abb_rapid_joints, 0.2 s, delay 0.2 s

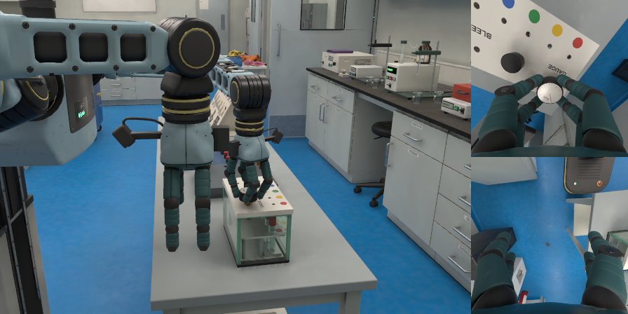R joints 22 109 -15 124 -71 88 117, 349 -384 279, 0 0 -100, 0 100 0, 112, tips 19 -66 131, 19 66 131, -19 66 131, -19 -66 131. L joints 89 7 -94 80 90 -86 -164, 461 -43 164, -1 0 -100, 55 -84 -1, 18, tips 19 18 131, 19 -17 132, -19 -16 131, -19 17 131. Torso joints 729. Base. Camera 375 -918 540, 6 95 -32, 100 -7 0
T_ROB_R: MoveAbsJ [22.5,108.7,-14.6,123.7,-70.7,87.6,117.4], vmax, fine, tool0;
T_ROB_R: g_MoveTo 111.7;
T_ROB_R: Set_thumb [18.6,-65.8,131.2];
T_ROB_R: Set_index [18.6,65.7,131.2];
T_ROB_R: Set_middle [-18.6,65.7,131.2];
T_ROB_R: Set_ring [-18.6,-65.7,131.2];
T_ROB_L: MoveAbsJ [88.9,6.7,-94.3,79.9,89.9,-85.5,-163.7], vmax, fine, tool0;
T_ROB_L: g_MoveTo 18.1;
T_ROB_L: Set_thumb [18.9,17.6,130.8];
T_ROB_L: Set_index [18.6,-16.7,131.5];
T_ROB_L: Set_middle [-18.6,-16.3,131.0];
T_ROB_L: Set_ring [-18.6,17.3,131.3];
Set_torso [729.5];
Set_base [0.0,0.0,0.0];

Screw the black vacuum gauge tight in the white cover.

T_ROB_L: MoveAbsJ [88.8,6.8,-94.3,80.0,89.9,-85.5,-163.6], vmax, fine, tool0;
T_ROB_L: g_MoveTo 37.5;
T_ROB_L: Set_thumb [18.7,26.5,130.8];
T_ROB_L: Set_index [18.6,-27.6,130.8];
T_ROB_L: Set_middle [-18.6,-26.2,130.3];
T_ROB_L: Set_ring [-18.6,27.0,130.5];
